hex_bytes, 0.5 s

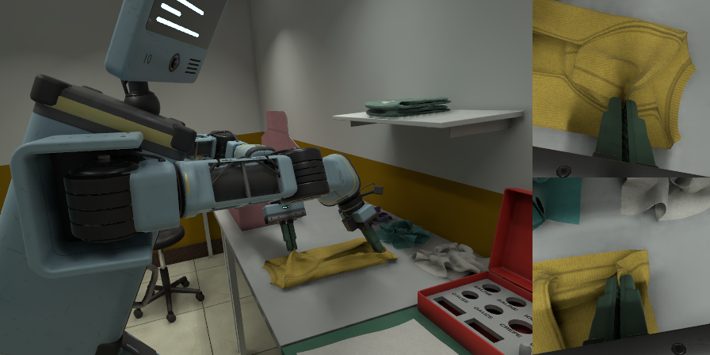R 264 431 851, 44 88 -19, 26 -33 -91, 2. L 31 410 858, 12 90 -42, -96 0 -29, 2. Base. Camera 466, -2 24 97, 100 10 0

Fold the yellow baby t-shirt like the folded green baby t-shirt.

7F87C880D81E82980DFFF7B77FE817800800800F8E800800800
